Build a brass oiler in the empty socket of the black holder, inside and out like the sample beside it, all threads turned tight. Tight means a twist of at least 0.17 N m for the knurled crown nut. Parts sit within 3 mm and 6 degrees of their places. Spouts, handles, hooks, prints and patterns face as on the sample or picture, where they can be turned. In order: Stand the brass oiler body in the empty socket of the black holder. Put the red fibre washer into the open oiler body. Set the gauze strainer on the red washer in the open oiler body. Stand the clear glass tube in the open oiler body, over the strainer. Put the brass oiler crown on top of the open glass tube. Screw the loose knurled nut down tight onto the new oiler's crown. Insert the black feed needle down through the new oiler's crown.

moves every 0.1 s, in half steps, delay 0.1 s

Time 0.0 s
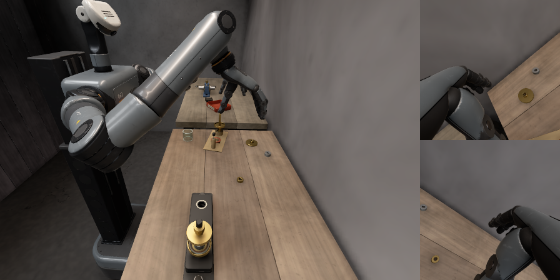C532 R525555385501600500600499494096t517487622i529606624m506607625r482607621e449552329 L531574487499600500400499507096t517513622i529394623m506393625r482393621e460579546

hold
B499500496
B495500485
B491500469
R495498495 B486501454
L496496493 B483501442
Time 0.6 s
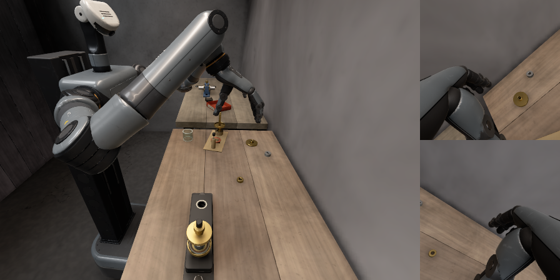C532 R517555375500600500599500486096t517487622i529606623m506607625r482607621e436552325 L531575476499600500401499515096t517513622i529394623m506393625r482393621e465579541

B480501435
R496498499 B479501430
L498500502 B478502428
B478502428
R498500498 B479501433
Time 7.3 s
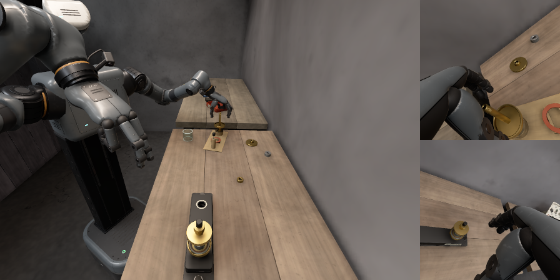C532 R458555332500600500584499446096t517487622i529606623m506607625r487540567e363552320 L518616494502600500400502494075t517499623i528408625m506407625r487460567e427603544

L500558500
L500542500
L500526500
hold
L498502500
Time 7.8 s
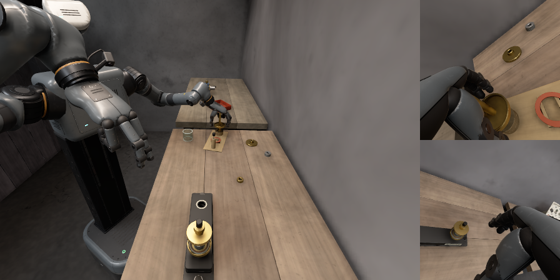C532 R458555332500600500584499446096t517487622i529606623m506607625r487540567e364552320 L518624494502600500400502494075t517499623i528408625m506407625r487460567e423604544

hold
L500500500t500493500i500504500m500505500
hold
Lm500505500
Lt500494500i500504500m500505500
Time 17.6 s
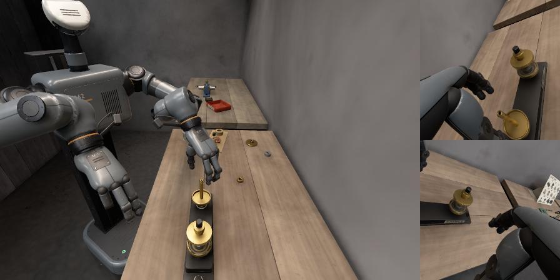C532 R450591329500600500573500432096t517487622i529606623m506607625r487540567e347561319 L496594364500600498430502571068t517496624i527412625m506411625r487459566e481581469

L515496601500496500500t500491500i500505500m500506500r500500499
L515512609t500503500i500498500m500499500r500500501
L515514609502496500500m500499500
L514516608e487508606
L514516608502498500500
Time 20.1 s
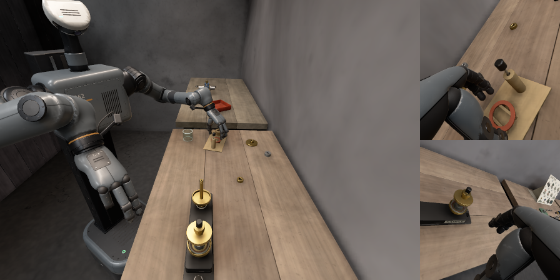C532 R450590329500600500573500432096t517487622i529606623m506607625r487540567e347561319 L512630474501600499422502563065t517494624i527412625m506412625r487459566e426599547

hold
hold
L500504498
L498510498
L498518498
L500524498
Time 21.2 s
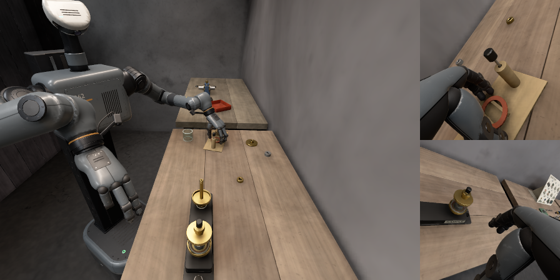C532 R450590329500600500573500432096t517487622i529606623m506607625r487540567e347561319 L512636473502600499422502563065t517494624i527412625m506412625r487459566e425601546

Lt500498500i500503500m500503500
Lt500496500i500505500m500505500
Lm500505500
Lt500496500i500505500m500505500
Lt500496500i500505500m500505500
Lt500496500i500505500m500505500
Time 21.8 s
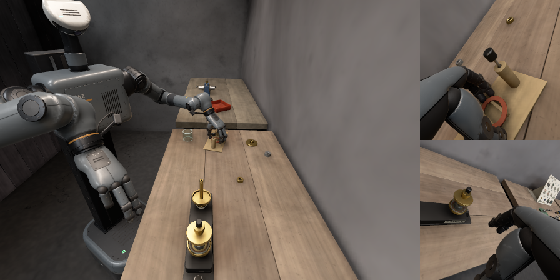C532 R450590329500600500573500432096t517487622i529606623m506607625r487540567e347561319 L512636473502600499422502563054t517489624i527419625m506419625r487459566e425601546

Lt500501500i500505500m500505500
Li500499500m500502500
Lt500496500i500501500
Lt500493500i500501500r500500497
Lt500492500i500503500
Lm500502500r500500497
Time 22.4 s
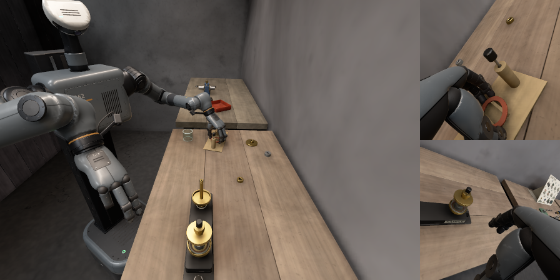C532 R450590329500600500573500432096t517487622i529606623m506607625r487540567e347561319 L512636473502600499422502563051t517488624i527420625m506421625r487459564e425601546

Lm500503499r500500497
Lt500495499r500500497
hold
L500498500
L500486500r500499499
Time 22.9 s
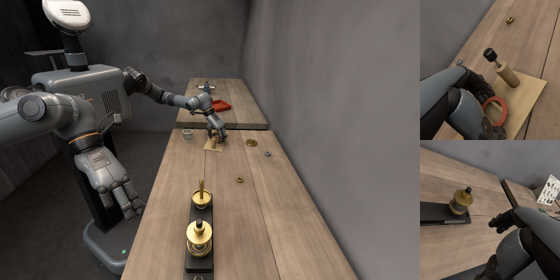C532 R450590329500600500573500432096t517487622i529606623m506607625r487540567e347561319 L512635473501600499422502563051t517488623i526421625m506422624r487459561e425601546

L500470500
L500446500
L500422500
L498406498
L497400495
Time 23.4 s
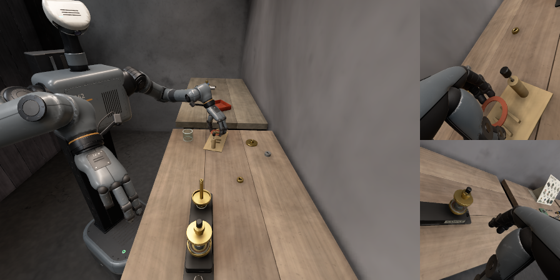C532 R450590329500600500573500432096t517487622i529606623m506607625r487540567e347561319 L512616473502600499422502563051t517488623i526421625m506422624r487458560e429597547

L495408468500502502500
L492428438500504502500
L489454414500506500500
L487476400500508500500
L486484394498508500500
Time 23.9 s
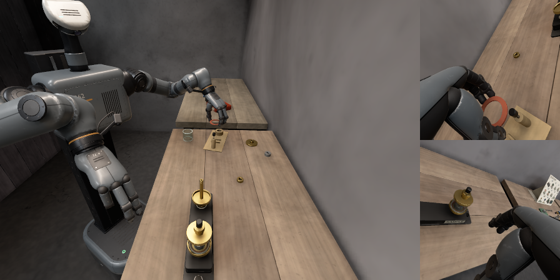C532 R450590329500600500573500432096t517487622i529606623m506607625r487540567e347561319 L509602453501600500425501567051t517488623i526421625m506422624r487458560e447588543

L486486392498508498500t501494500i500503500
L486486392498510498500
L486486392498510500500
L486486392498508500500
L486488392498508500500
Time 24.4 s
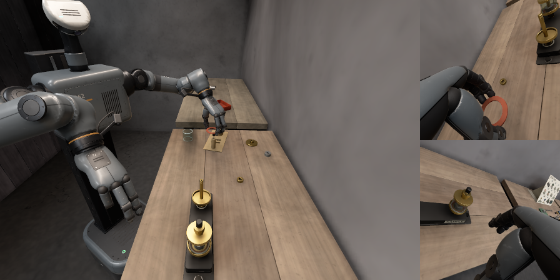C532 R450590329500600500573500432096t517487622i529606623m506607625r487540567e348561319 L505598427501600500430501572051t517488623i526421625m506422624r487458560e467581528

L485488391498510500500
L485486391498510500500
L484486393498508498500
L484486395498508498500
L484486393498510500500
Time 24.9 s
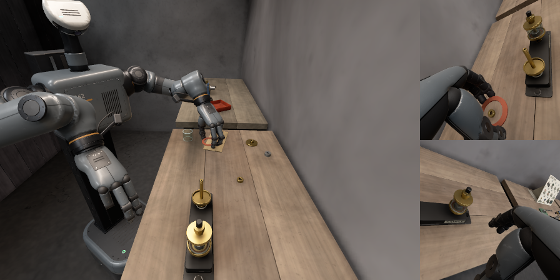C532 R450590329500600500573500432096t517487622i529606623m506607625r487540567e348561319 L501594398501600500436501577051t517488623i526421625m506422624r487458560e480583501

L484486393498510500500
L484486395498508500500
L484488395498508498500
L487500396498508498500
L487518407498508500500
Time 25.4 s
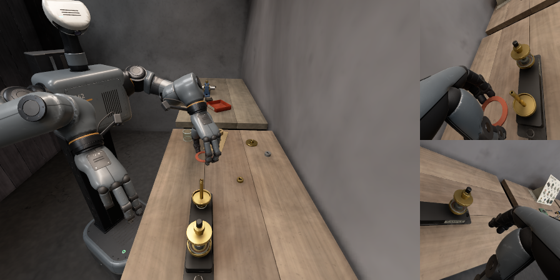C532 R450590329500600500573500432096t517487622i529606623m506607625r487540567e348561319 L496592366501600500443501582051t517488623i526421625m506422624r487458560e482579473

L492556440498506500500
L498590474
L501600496
L502588502
L500564502
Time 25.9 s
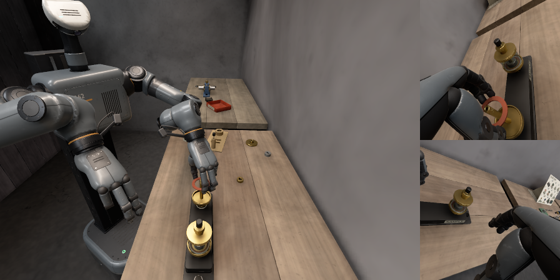C532 R450590329500600500573500432096t517487622i529606623m506607625r487540567e347561319 L496612360501600499445501583051t517488623i526421625m506422624r487458560e479587469

L498540500
L498518500
hold
hold
hold
hold
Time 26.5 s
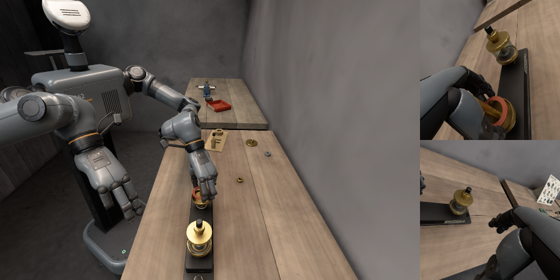C532 R450590329500600500573500432096t517487622i529606623m506607625r487540567e347561319 L495618361501600499445502583051t517488623i526421625m506422624r487458560e478590471

L502500500
hold
hold
hold
L502506500497500503500
L504512499495500505500
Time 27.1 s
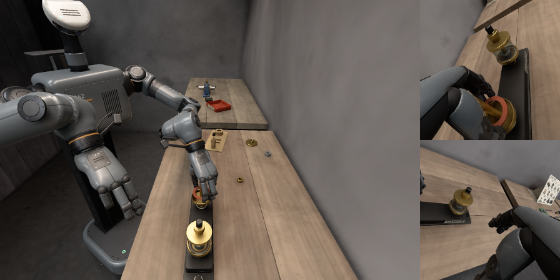C532 R450590329500600500573500432096t517487622i529606623m506607625r487540567e347561319 L496618360500600498445502583051t517488623i526421625m506422624r487458560e478590471

L502512502
L500508500t501496500m500502500
L500504500t500499500i500501500m500501500
L500502500500498500500t500501500i500499500m500499500
Lt500501500i500498500m500498500
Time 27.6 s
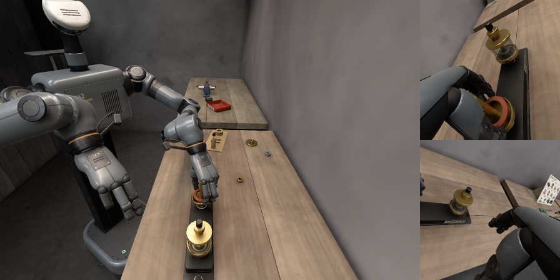C532 R450590329500600500573500432096t517487622i529606623m506607625r487540567e347561319 L496620360499600496444502583052t517489624i527420625m506421625r487458560e477591471

Lt500502500i500498500m500498500
Lt500502500i500497500m500497500
Lt500504500i500496500m500496500
hold
Lt500501500i500497500m500497500r500501503
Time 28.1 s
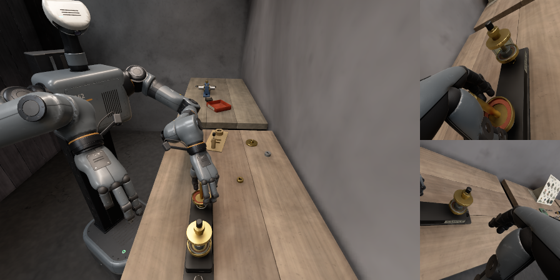C532 R450590329500600500573500432096t517487622i529606623m506607625r487540567e347561319 L496620360499600496444502583061t517493624i527415625m506416625r487458560e477592471

L498498500i500499500r500501505
L498496500r500501505
Lr500500504
Lr500500502
hold
hold
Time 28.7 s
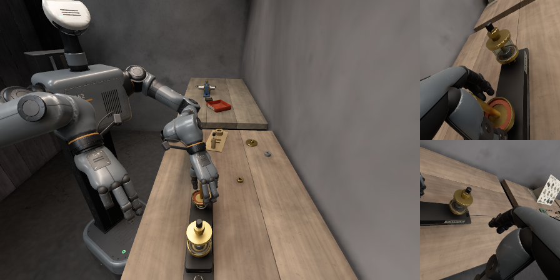C532 R450590329500600500573500432096t517487622i529606623m506607625r487540567e347561319 L496620360499600496444502583061t517493623i527415625m506415625r487460566e477591471

L500498502
L500494502
L500484500
L500470500r500500501
L500444500
L500418500e516460490
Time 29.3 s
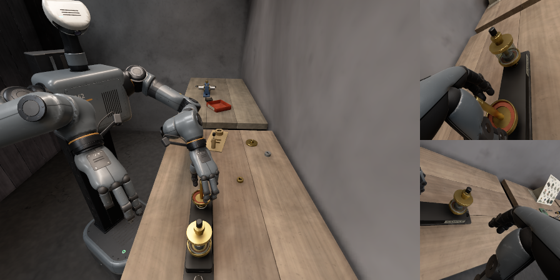C532 R450590329500600500573500432096t517487622i529606623m506607625r487540567e347561319 L496610360499600496444502583061t517493623i527415625m506415625r487460567e478589470

L500400500
L503396503t500497500i500502500m500503500
L517410519500498500500t500491500i499507500m500508500
L536434539500494500500t500488500i499511500m500511500
L555476559500490500500t500495500m500505500
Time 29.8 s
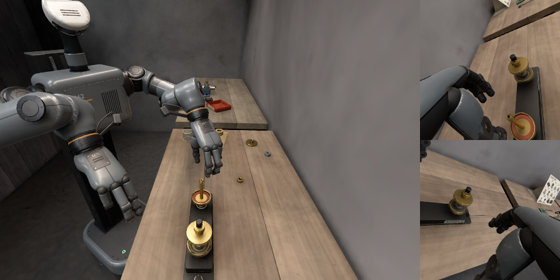C532 R450590329500600500573500432096t517487622i529606623m506607625r487540567e347561319 L500589364499600496442502582048t517485624i526421625m506422625r487460567e482578470

L568514573500490500500t500497500m500504500
L573534578502488500500t500497500
L573536576502488500500t500501500i500501500m500501500
L570534574502488500500t500497499i500503499m500502499r500500498e498506562
L570534574502488500500t500499500i500501500m500501500r500500499
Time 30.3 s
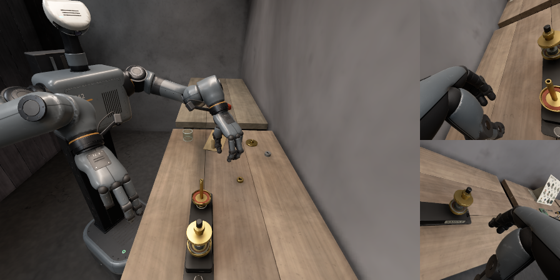C532 R450590329500600500573500432096t517487622i529606623m506607625r487540567e347561319 L521597387499600497433502574038t517482623i526427625m506426624r487460566e483581487

L571534576500488500500t500496500i500502500m500501500
L573536576500488500500t500496500m500502500r500500498
L573534576502488498500t499500500i500499500m500499500r500500501
L570534574502488498500m500499500
L571534576502488500500
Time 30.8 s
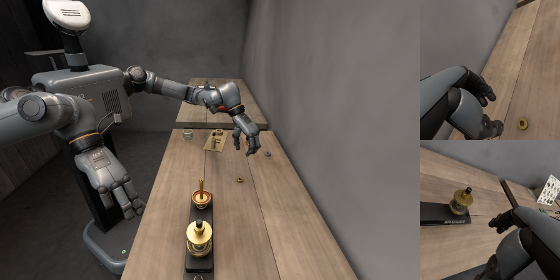C532 R450590329500600500573500432096t517487622i529606623m506607625r487540567e347561319 L541606407500600497425502566037t517480623i526427625m506426624r487460566e480583500

L570534574502488500500t500501500
L573534576500488498500e492496528
Re502506500 L570536574500488498500e495494524
L571534576502488500500
L570534574502488500500
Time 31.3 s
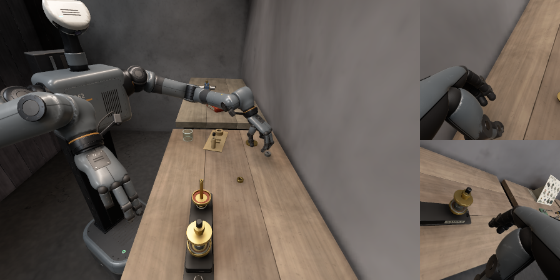C532 R450590329500600500573500432096t517487622i529606623m506607625r487540567e348562319 L559615426501600498419502558038t517480623i526426625m506426624r487460567e479582506

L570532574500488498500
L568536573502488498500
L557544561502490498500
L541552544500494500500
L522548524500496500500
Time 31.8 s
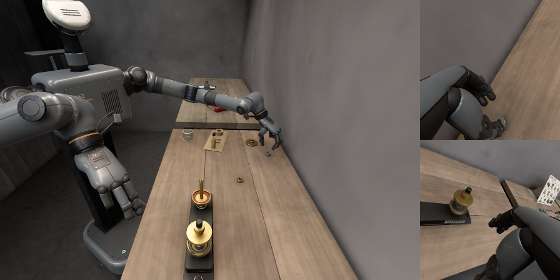C532 R450590329500600500573500432096t517487622i529606623m506607625r487540567e348562319 L576628444501600499414502550038t517480623i526426625m506426624r487460567e479583505

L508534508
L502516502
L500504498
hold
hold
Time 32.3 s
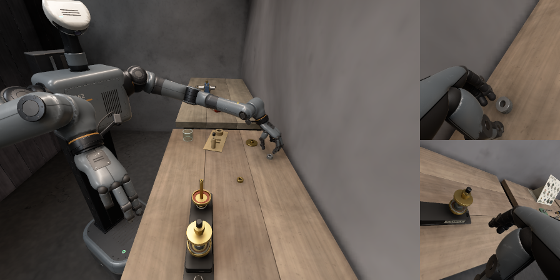C532 R450590329500600500573500432096t517487622i529606623m506607625r487540567e348562319 L577631444502600499413502550038t517480623i526426625m506426624r487460567e478585504

hold
L500486500
L499472496
L504464481500504500500
L508468463500506500500
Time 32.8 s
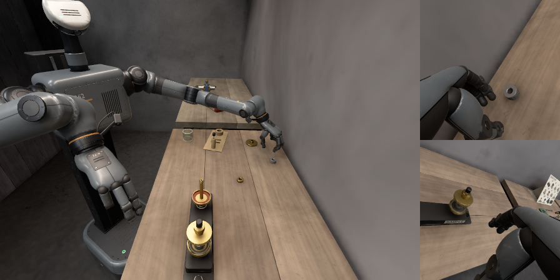C532 R450590329500600500573500432096t517487622i529606623m506607625r487540567e348562319 L577625441502600499414502551038t517480623i526426625m506426624r487460567e479583503

L510494455500506500500
L511524457500506500500
L506536474500504500500
L502530491
L500518500
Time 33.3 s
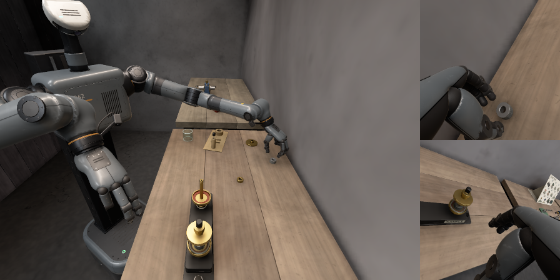C532 R450590329500600500573500432096t517487622i529606623m506607625r487540567e348562319 L579631434501600499416502554038t517480623i526426625m506426624r487460567e481584494

hold
hold
hold
L500490500
L500480500
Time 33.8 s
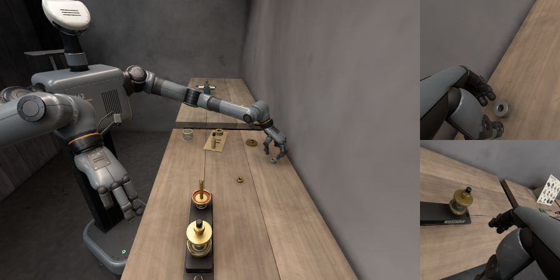C532 R450590329500600500573500432096t517487622i529606623m506607625r487540567e348562319 L579630434502600499416502554038t517480623i526426625m506426624r487460567e481584494

L499468496500502500500
L500468490
L500492484500502500500
L500522484500502500500
L502530489500502500500
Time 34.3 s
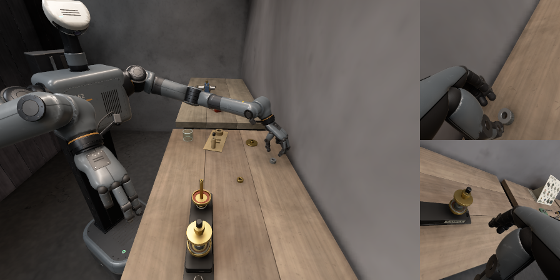C532 R450590329500600500573500432096t517487622i529606623m506607625r487540567e348562319 L579628431502600499417502556038t517480623i526426625m506426624r487460567e482583492

L502522498
L500510500
hold
hold
L500500500
hold
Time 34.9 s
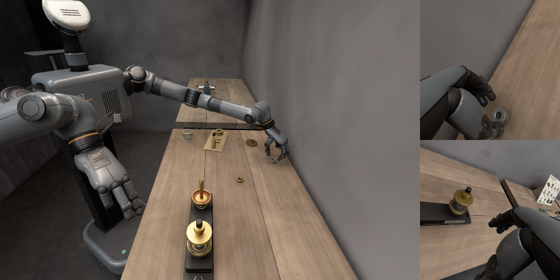C532 R450590329500600500573500432096t517487622i529606623m506607625r487540567e348562319 L579630430502600499417502556038t517480623i526426625m506426624r487460567e481584490

hold
hold
L498500502
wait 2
L500500500
hold
L500502498
L500506500
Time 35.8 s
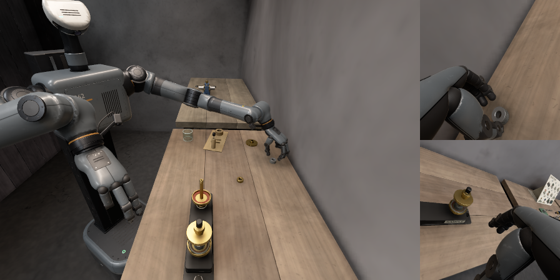C532 R450590329500600500573500432096t517487622i529606623m506607625r487540567e348562319 L579630431502600499417502556038t517480623i526426625m506426624r487460567e481584491

L500514500
L500522500
L500524500
L500518500
L500510500
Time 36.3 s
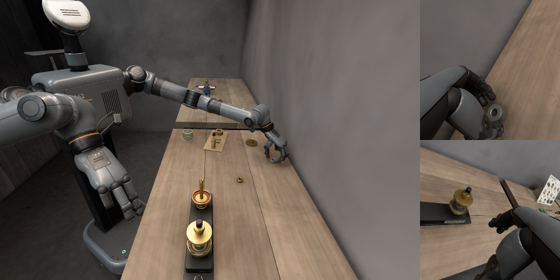C532 R450590329500600500573500432096t517487622i529606623m506607625r487540567e348562319 L579635431502600499417502556038t517480623i526426625m506426624r487460567e481585489

hold
hold
Lt500498500i500504500m500502500
Lt500495500i499506500m500505500
hold
Lt500496500i499506499m500505500
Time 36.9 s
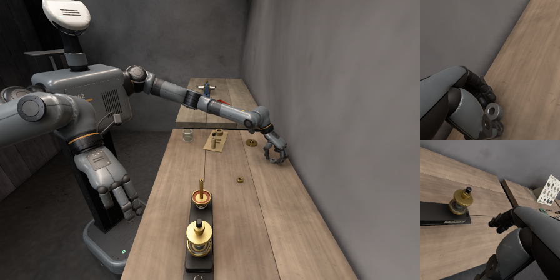C532 R450590329500600500573500432096t517487622i529606623m506607625r487540567e348562319 L579636431502600499417502556030t517477623i525431625m506430624r487460567e481586489

Lt500497500i499506499m500505500
Lt500497500m500505500
Lt500501500i500499500m500505500
Lm500505500
Lt501496499i500502499m500501499
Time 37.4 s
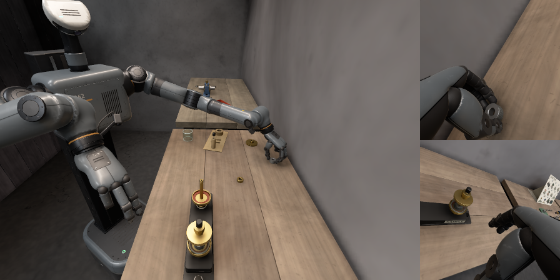C532 R450590329500600500573500432096t517487622i529606623m506607625r487540567e348562319 L579636431502600499417502556026t517477624i525434624m506436625r487460567e481586489

Lt501493499i500503500r500500497
Lm500499499
Lt500495500m500501500r500500497
Lt500497500r500500497
Lt500496499i500503499m500502499
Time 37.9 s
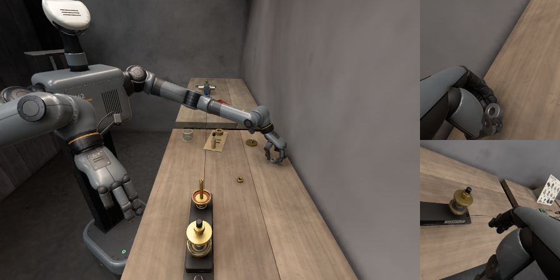C532 R450590329500600500573500432096t517487622i529606623m506607625r487540567e348562319 L579636431502600499417502556024t517475624i525434625m506434625r487460563e481586489

Lr500499498
L500498500
L500486500r500499499
L498470498
L485446489e505482521
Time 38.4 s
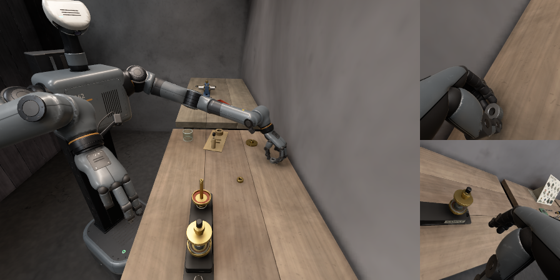C532 R450590329500600500573500432096t517487622i529606623m506607625r487540567e348562319 L579633430502600499417502556024t516475623i525435625m506435624r487458561e481585490

L470430478500502500500
L450434460500506500500
L432448444500510500500t501495499m500502500r500500499
L423456433500512500500t501494499i500503499
L423460432500512502500t501493499m500503499r500500498
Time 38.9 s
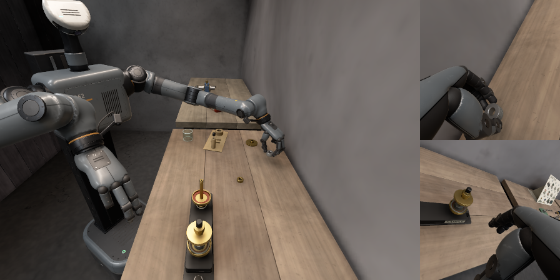C532 R450590329500600500573500432096t517487622i529606623m506607625r487540567e348562319 L565617418502600498421503561024t516475623i525435624m506435624r487458560e481583497

L421460434500512502500i500504499m500503499
L421458432500512500500
L421460434500512500500
L421460434500510500500e506492482
L421460434500510502500
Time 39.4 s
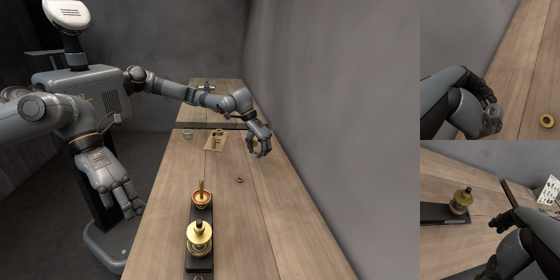C532 R450590329500600500573500432096t517487622i529606623m506607625r487540567e348562319 L545607402502600499427503569023t516475623i525435624m506435624r487458559e481583494

L421460432500512502500
L421460432500512502500
L421458434500510500500
L421460434498510500500
L421460434498512500500
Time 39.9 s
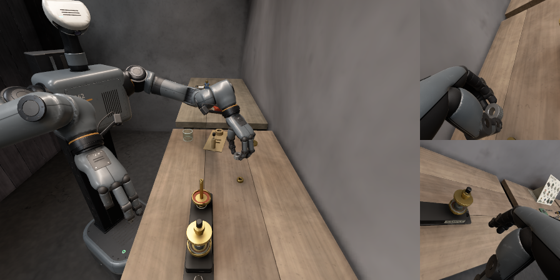C532 R450590329500600500573500432096t517487622i529606623m506607625r487540567e348562319 L523596384502600499434502576023t516475623i525435624m506435624r487458559e483581483

L421460434500512500500
L421460432500512502500
L421466432500512502500e499476441
L424480435500512500500
L447522455
